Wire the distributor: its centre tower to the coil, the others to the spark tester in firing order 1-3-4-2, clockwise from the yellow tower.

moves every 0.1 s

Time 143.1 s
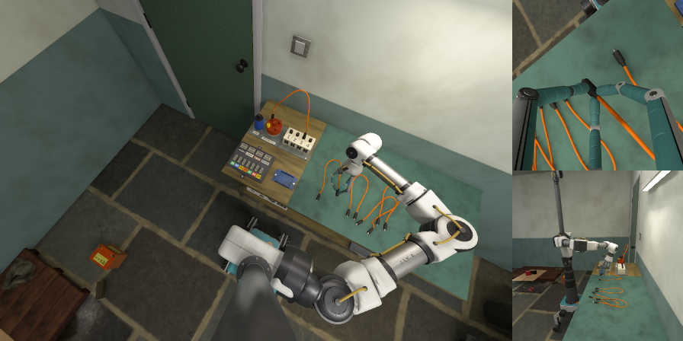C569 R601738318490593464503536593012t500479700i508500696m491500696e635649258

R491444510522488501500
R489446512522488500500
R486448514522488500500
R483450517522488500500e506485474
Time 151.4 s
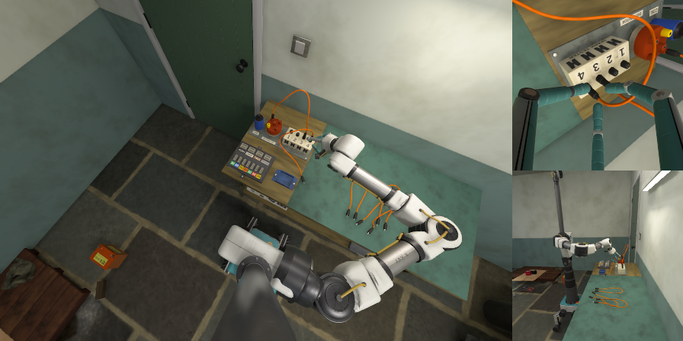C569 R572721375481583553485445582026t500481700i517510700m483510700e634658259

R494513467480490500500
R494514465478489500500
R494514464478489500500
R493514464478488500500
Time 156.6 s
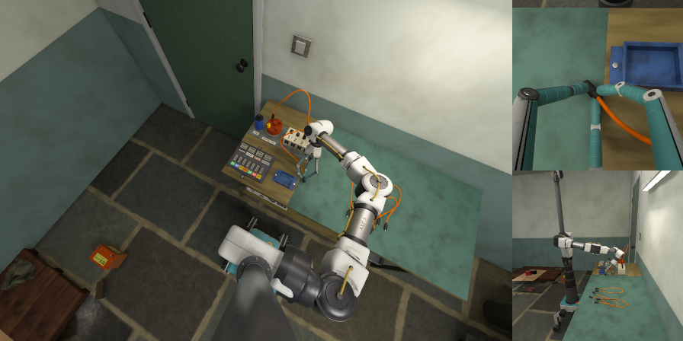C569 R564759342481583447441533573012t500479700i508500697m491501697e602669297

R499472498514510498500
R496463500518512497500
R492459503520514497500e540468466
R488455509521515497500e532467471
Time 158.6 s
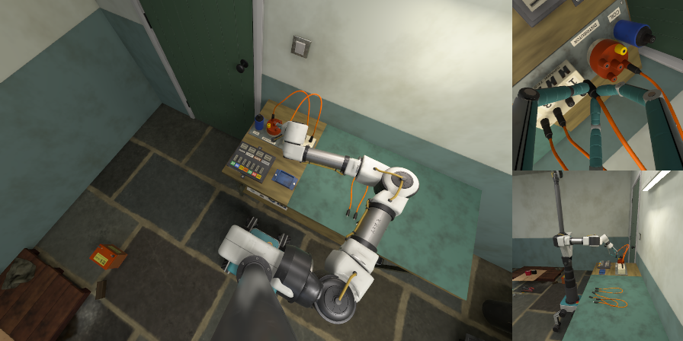C569 R536718394500582558506442582012t500479700i508500697m491501698e608650295

R491498557
R493500556502501500500
R495504551e470506520
R496509540e475508516
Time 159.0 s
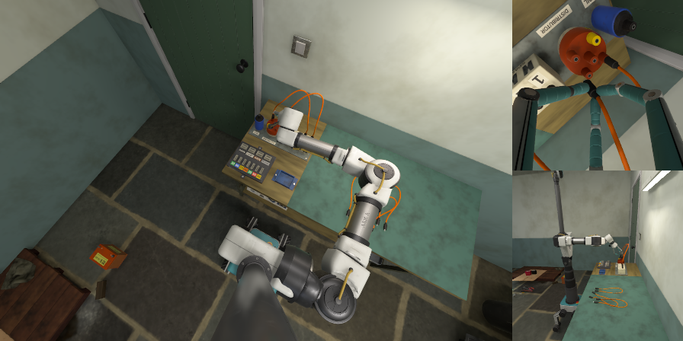C569 R534719411501581559507441580012t500479700i508500697m491501697e598651302

R498514529e481509511
R499513518
R499511510
R499507504
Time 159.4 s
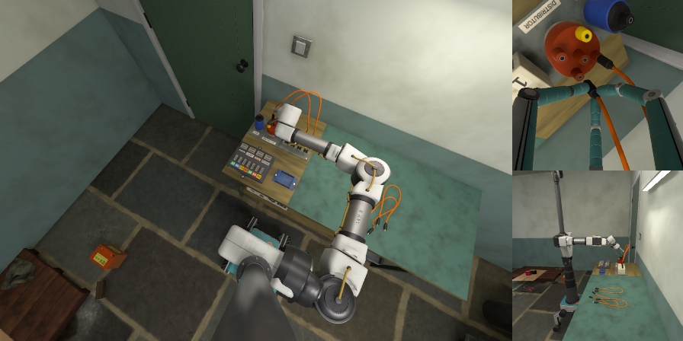C569 R534723417501580559507441580012t500479700i508500697m491501697e593654305

hold
hold
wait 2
R498503500499500498500
R498506500497499496500
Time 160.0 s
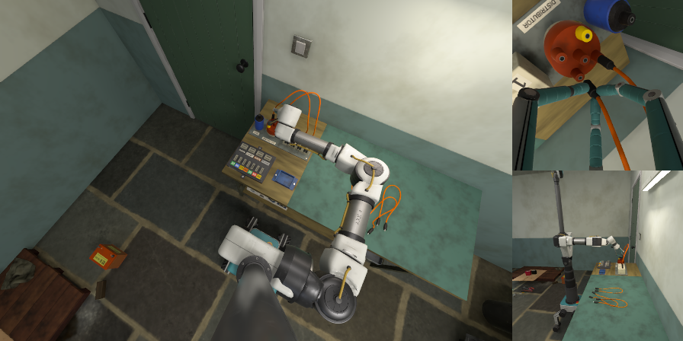C569 R534724418501580560507440580012t500479700i508500697m491501697e592655305

R497509500
R497508500
R498506499499500499500
hold
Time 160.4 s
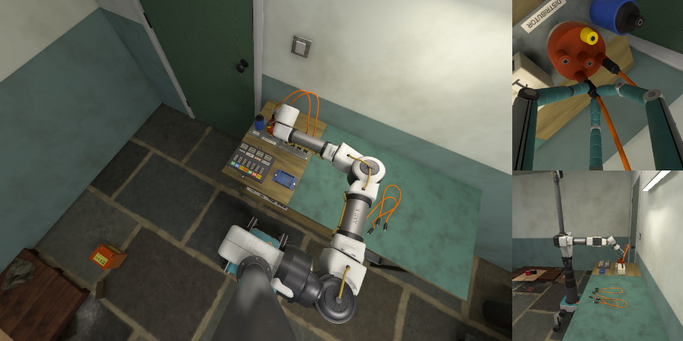C569 R534727418503582558504442582012t500479700i508500697m491501697e590655306

hold
hold
hold
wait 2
R499500499
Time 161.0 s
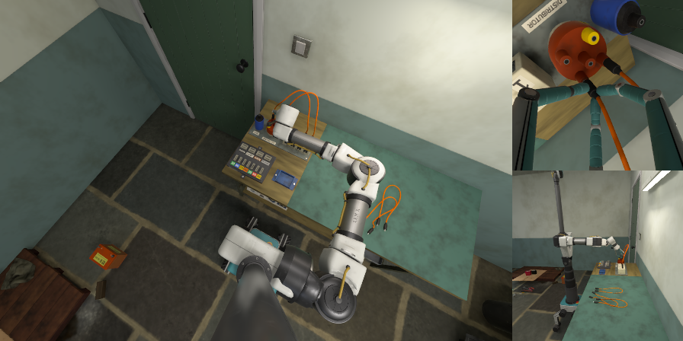C569 R534727418503582557504443582012t500479700i508500697m491501697e590655306

hold
hold
R499504499
R499508498
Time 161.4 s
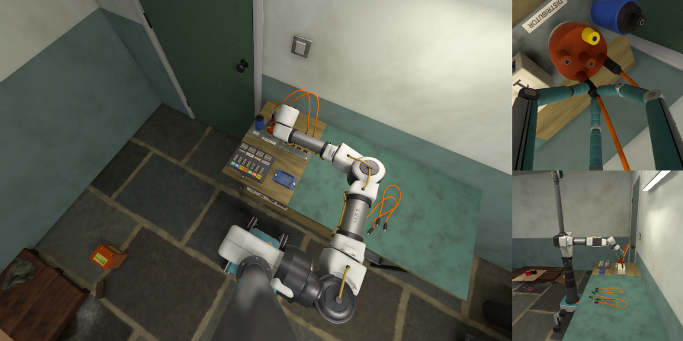C569 R534727418503582557504442582012t500480700i508501697m491501697e590656306

R499511497
R499514496
R499517497m519494493
R499517497i483495494
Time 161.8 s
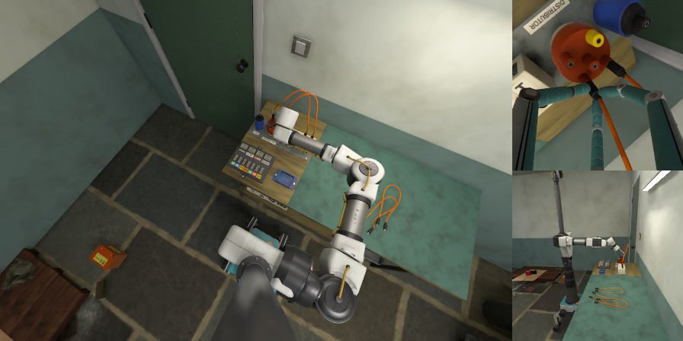C569 R534729418503581558504442581013t500481700i507504697m491505698e591657307

R499516498i483493493m518491492
R499514499i482494493m518492493
hold
hold
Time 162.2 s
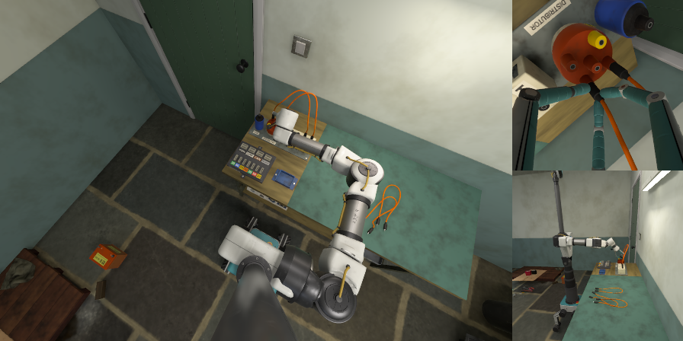C569 R534731418504581559504441581014t500481700i507506697m491508698e591659307

hold
hold
R499508500
R499505501
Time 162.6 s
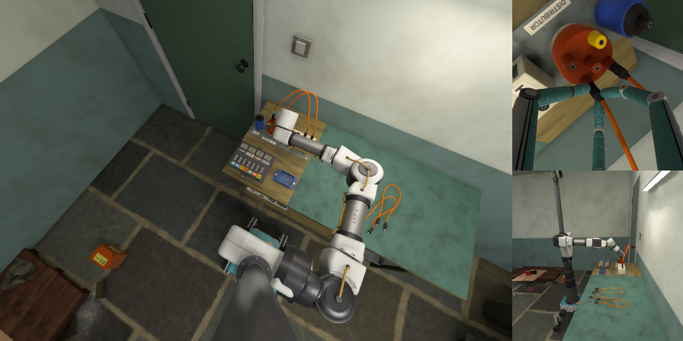C569 R534731418504581558504441581015t500481700i507507697m491508698e591659307

R499499502e497495502
R498493503
R498492503
hold
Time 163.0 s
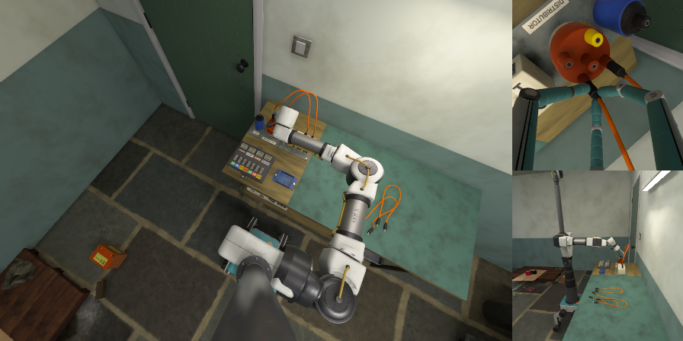C569 R534729418504582557504443582012t500481700i507502697m491503698e590657306

hold
hold
hold
Rt500502499i510509503m493508502
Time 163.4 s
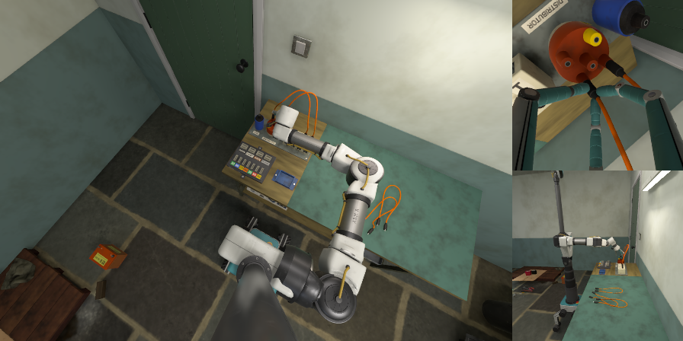C569 R534729418504582557504443582012t500480700i507501697m490502698e590656306

Ri513512503m491510502
Ri514513503m490511502
R499499499i506504501m495504501
R499499497i499499500m500499500
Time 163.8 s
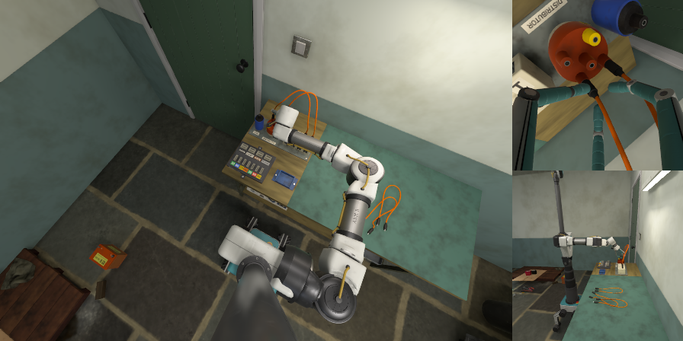C569 R534728418503582557504443582031t500481699i520512700m481512700e590656306

R499498494
R499496489i498498500
R498493484t500499500
R497487479
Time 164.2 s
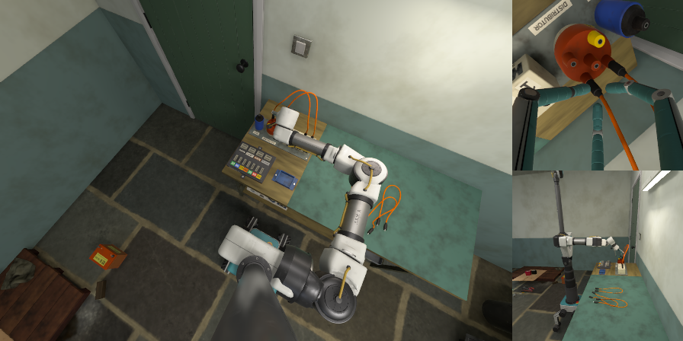C569 R534727414504582557504443582027t500481699i517510700m483510700e592656305

R497480475
R498473474e515482492
R498470476
R498472481
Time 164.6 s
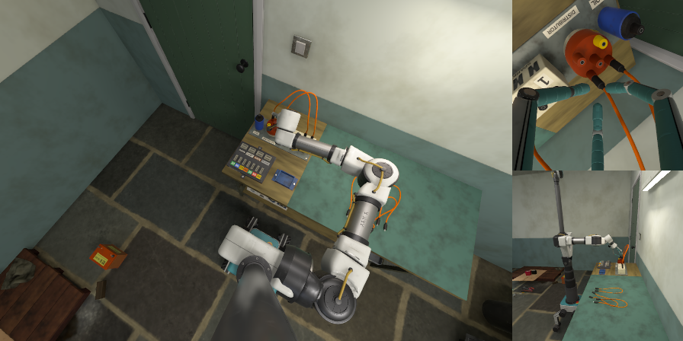C569 R534721408504582558504442582027t500480699i517510700m483510700e597651303

R497478486
R498485492
R498492496
hold
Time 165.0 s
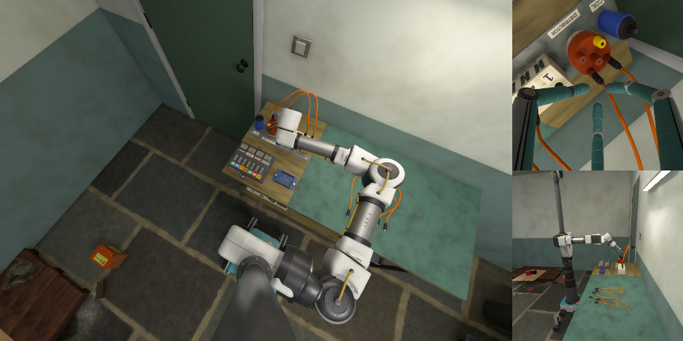C569 R533715404503582557504442582027t500480699i517510700m483510700e599648301

hold
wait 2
R501499492498500500500
R503499484496501501500
R508498469492502502500
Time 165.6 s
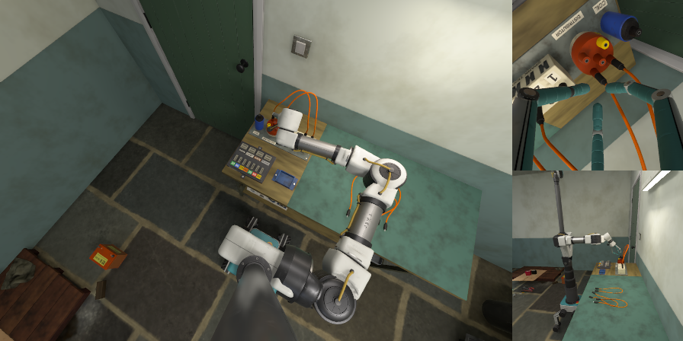C569 R534715401503583555505445583027t500480699i517510700m483510700e600647301

R512498456488503503500e521488484
R516498446485504504500
R520499440483504504500
R525503441482504504500
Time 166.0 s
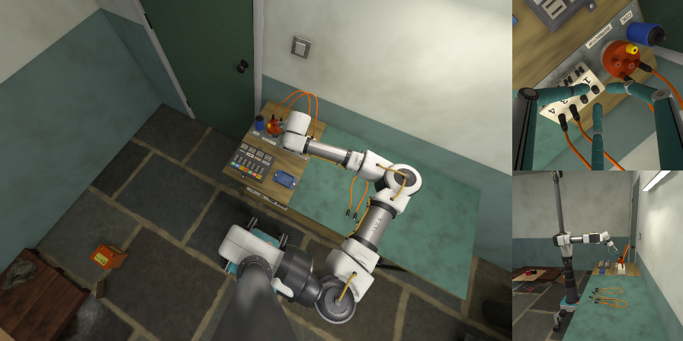C569 R540717384502591542511458590027t500480699i517510700m483510700e607645296

R532505444482504504500
R540509450482504504500
R546512454482504504500e531501469
R549514457482504505500
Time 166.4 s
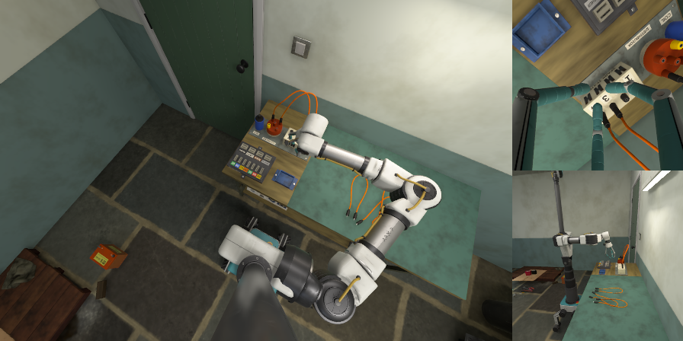C569 R552719367498597524516476596027t500480699i517510700m483510700e617644286

R551515458482504505500
R552515458482504505500
R552516458482504504500e523504469
R552517458482504504500e520504471
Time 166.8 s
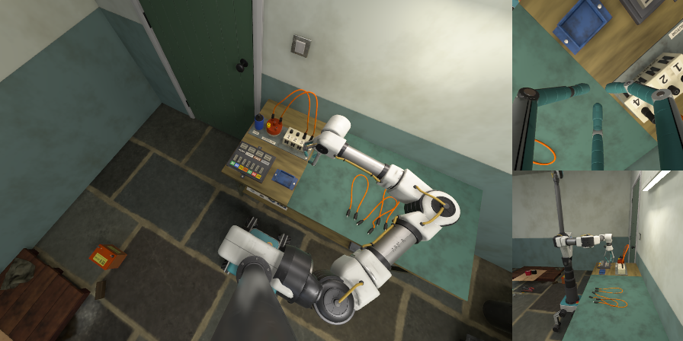C569 R568724352493600505521496598027t500480699i517510700m483510700e625645275

R552517458482504504500
R552518458482504504500
R552517458482504504500
R552517459482504504500
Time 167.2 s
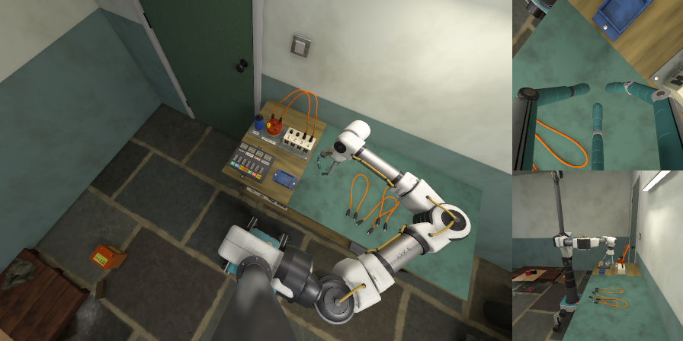C569 R583729340489599489525514596027t500480699i517510700m483510700e631647266

R552517458482504504500e511509479
R552518458482504504500e509508482
R552518458482504504500
R552518458482504504500
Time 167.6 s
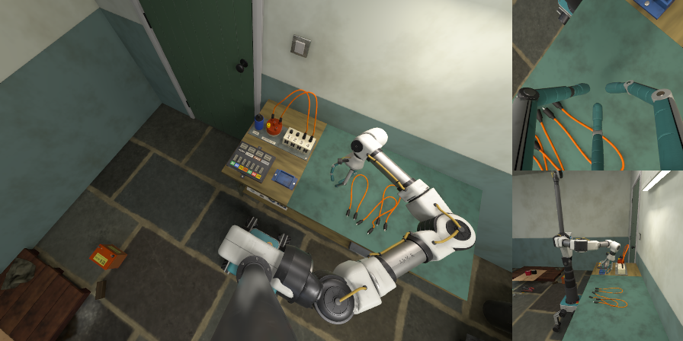C569 R599735325483594470528533590027t500480699i517510700m483510700e634650259

R552518458482504504500
R551519458482504504500
R550520459482504504500e501514497
R545524462482504504500
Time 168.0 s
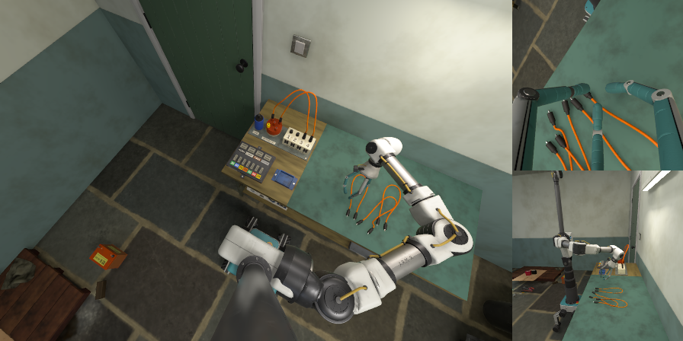C569 R616741311476585454529552580027t500480699i517510700m483510700e636654256

R540528466483504504500
R531532471483503503500
R525533476484503503500e487523523
R517529482487502502500e486518525
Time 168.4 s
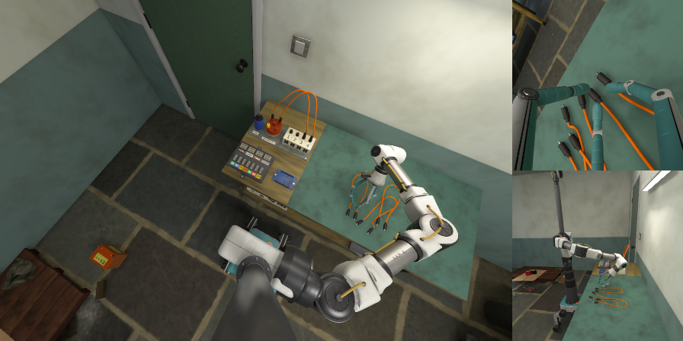C569 R628751300470572438530569566027t500480699i517510700m483510700e633661260

R512521487491502502500e488512522
R506512493
R502505496498500500500
hold
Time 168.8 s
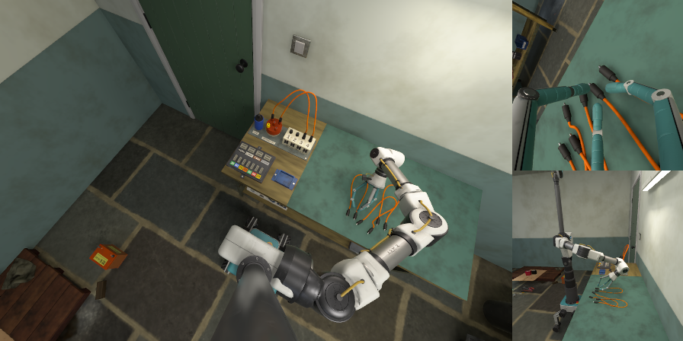C569 R630755297468568434529573562027t500480699i517510700m483510700e631664265

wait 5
R499498500
hold
hold
hold
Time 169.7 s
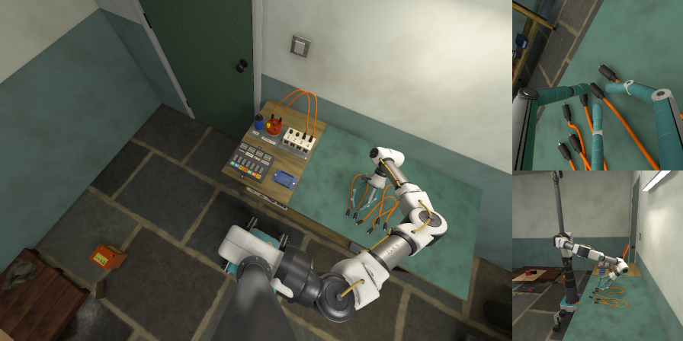C569 R630755297468568434529573562027t500480699i517510700m483510700e631664265

R499500497500501500500
R500502495
R501506491500502500500
R502510488500502499500
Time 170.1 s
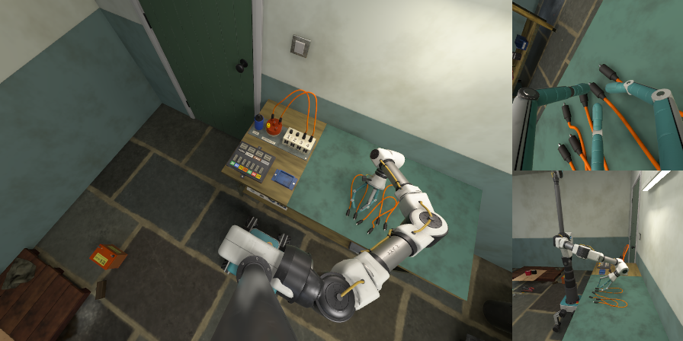C569 R631757296467568435530573561027t500480699i517510700m483510700e631664264

R501512488
R501513490500502499500
R499512493500501500500
R499512496
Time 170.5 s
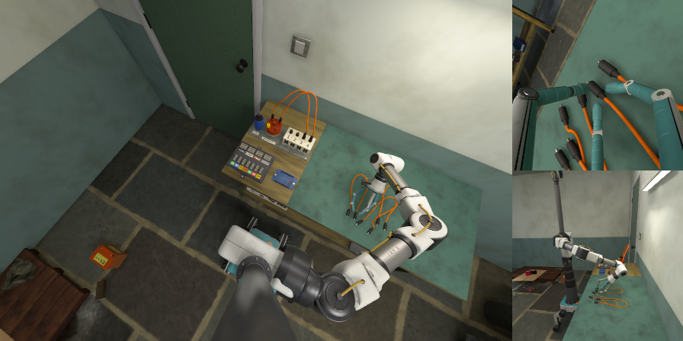C569 R631761293466568435532573560027t500480699i517510700m483510700e632666262

R498509497
R498507498
hold
Ri500502500m501502500
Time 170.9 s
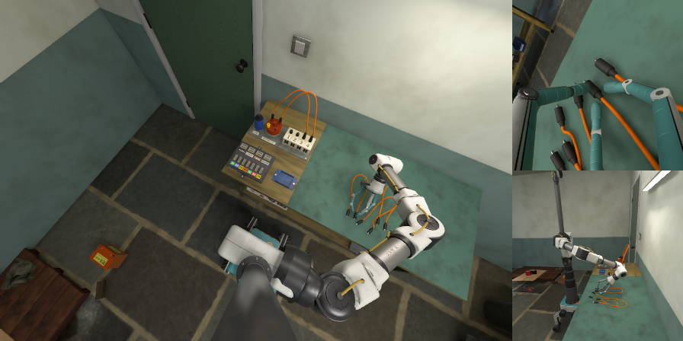C569 R631763293466568435531573560024t500480699i517507699m483507699e632668263

hold
Ri500504501m500504501
Ri500505501m500505501
Ri500506501
Ri482493493m518493493
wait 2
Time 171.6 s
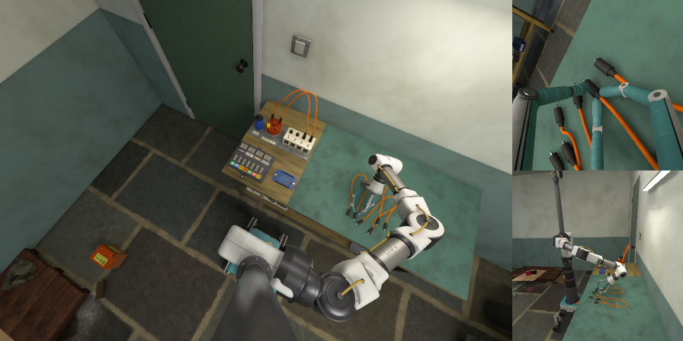C569 R631764292466568435531573560014t500480699i509505696m491505696e631668262

Ri489498497m511498497
hold
hold
hold
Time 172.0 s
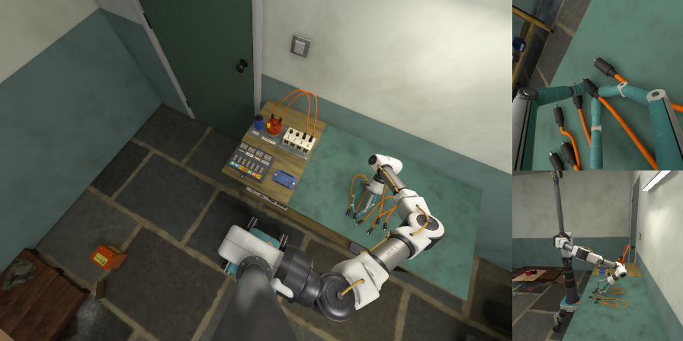C569 R631764292466568435531573560013t500480699i509503696m491503696e631668262

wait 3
Ri483493492m517493492
hold
hold
Ri483497494m517497494
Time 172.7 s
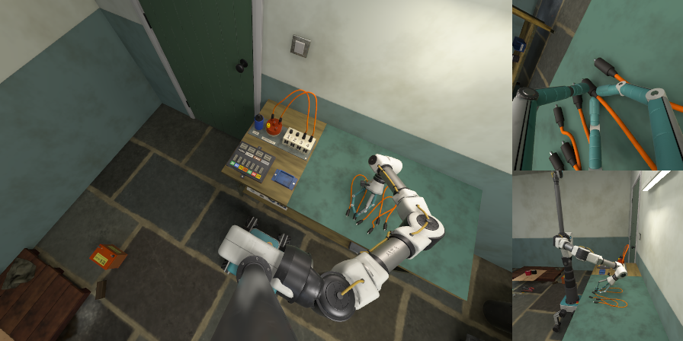C569 R631764292466568435531573560012t500479700i508500695m492500695e631668262

Ri483498494m517498494
hold
hold
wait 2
R498495500502498500500
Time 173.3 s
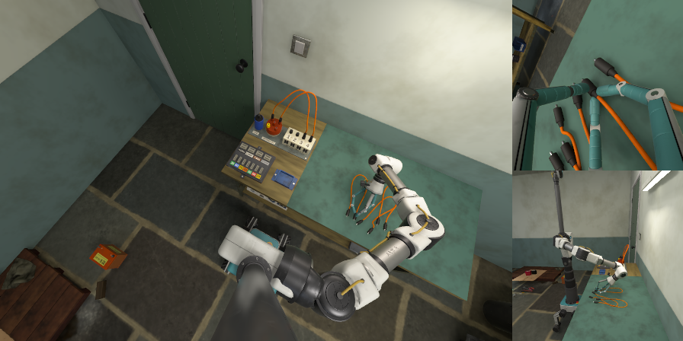C569 R631764292466568435531573560012t500479699i508500695m492500695e631668262

R498490500505496500500
R498482502509492500500
R497474503513489501500
R494467508516486501500e514473473
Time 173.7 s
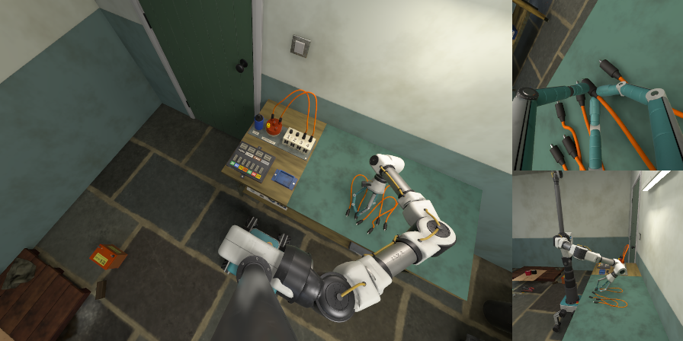C569 R631759293471574439525567570012t500479699i508500695m492500695e634664258

R491461513518484502500e513471472
R486458519519483502500e510471477
R483455523519483502500
R481454525519483502500
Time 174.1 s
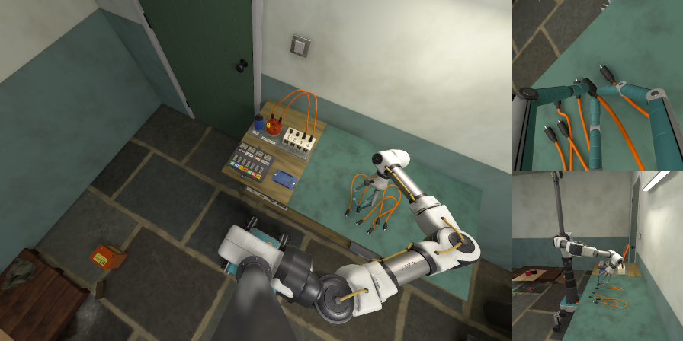C569 R628747300480585451510551586012t500479699i508500695m492500695e638654249

R480454526519483502500
R479456526519483502500
R478458527519483502500
R475462528519484502500
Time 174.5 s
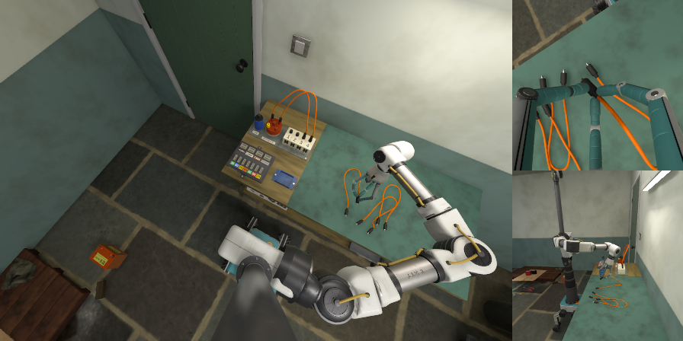C569 R623735309486593465494534594012t500479699i508500695m492500695e639648244

R471466529519483502500e502487493
R467471530519483502500e501490495
R464474531520483502500e500490497
R463476531520483502500
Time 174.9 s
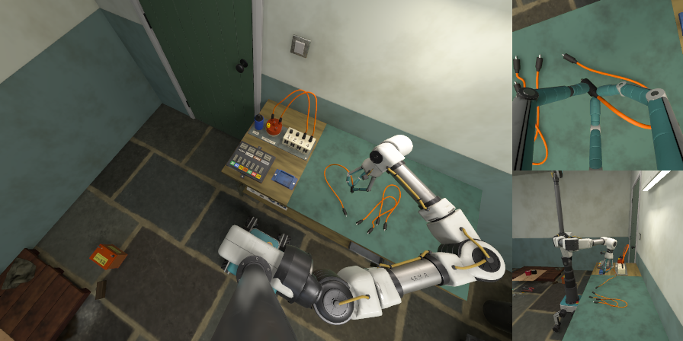C569 R614726320489598483475514596012t500479699i508501695m492501695e640644242

R463477531520483502500
R463477532520483502500
R463478531519483502500
R463479532519484502500
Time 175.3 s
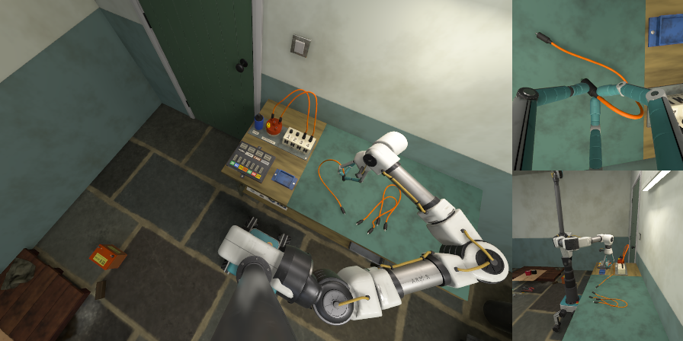C569 R602719331488599502458493590012t500479699i508501695m492501695e639642242

R462480532519485502500
R457483533517487503500
R453486533515489504500e496500515
R446490534513492505500
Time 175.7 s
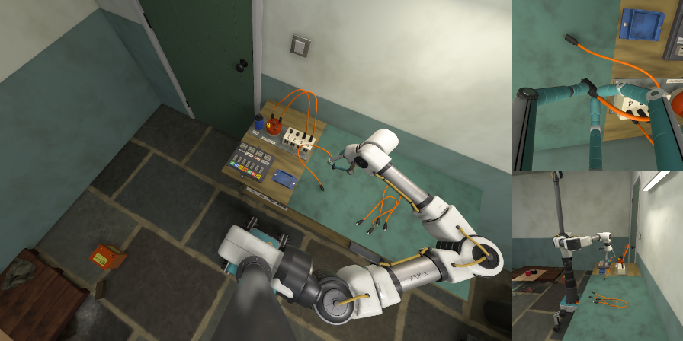C569 R588713344483597520444474579012t500479699i508501695m492501695e639643246

R442494535511494506500
R438496535509496506500
R438497536509497507500
R437497537509498507500e485509537
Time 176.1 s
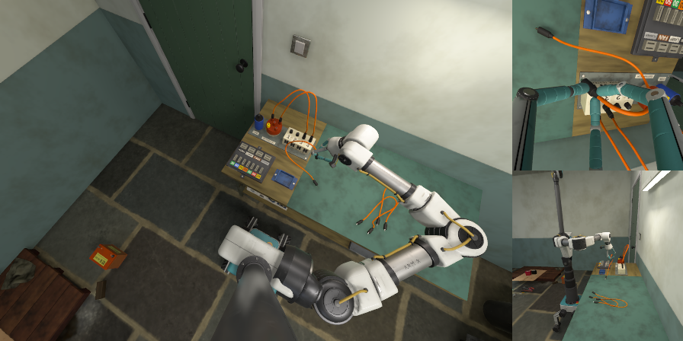C569 R569712356476593529442462573012t500479699i508501695m492501695e635644256

R437498536509498507500e484509536
R437498536508498507500e481508538
R438498536508497507500e480511537
R439498537508497507500e478512537
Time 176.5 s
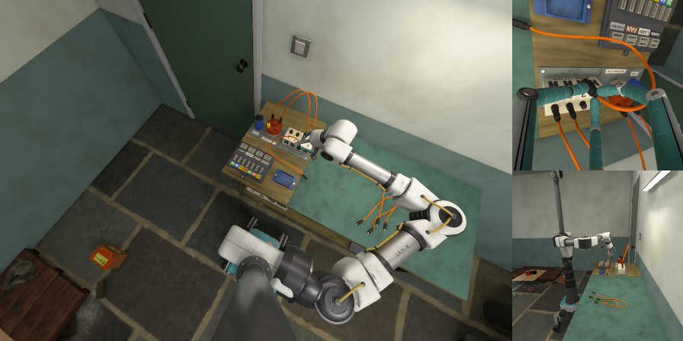C569 R549711368469588536444452568012t500479699i508501695m492501695e629647269

R442500538508498507500e476515537
R450502543507499507500e476516534
R460506548506499507500e475518532
R470509555505499508500e473519532
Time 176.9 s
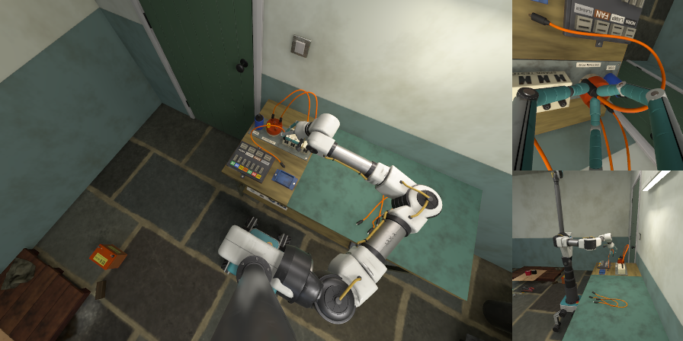C569 R535712381463583541446445563012t500479699i508501695m492501695e621651281

R478512559505500508500
R483513560504501508500
R485513559504501507500
R488513552503501506500
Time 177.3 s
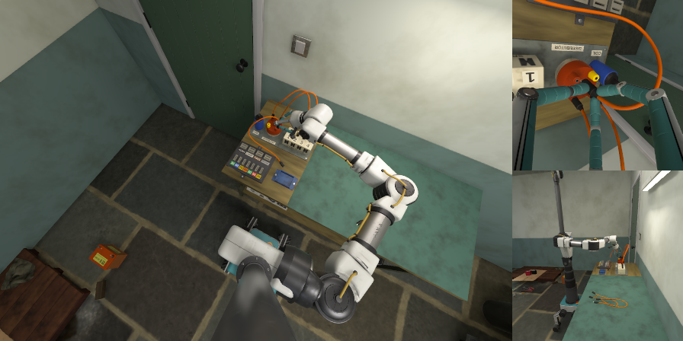C569 R528716402455577544452437561012t500479699i508500695m492500695e611657291

R490513544
R494512534502500503500
R496511525
R497508517
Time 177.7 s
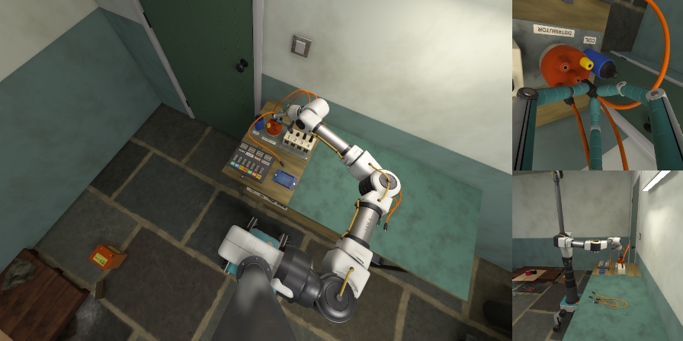C569 R526720413452575545454434560012t500479699i508500695m492500695e603662297

R498506511
hold
hold
R498500500
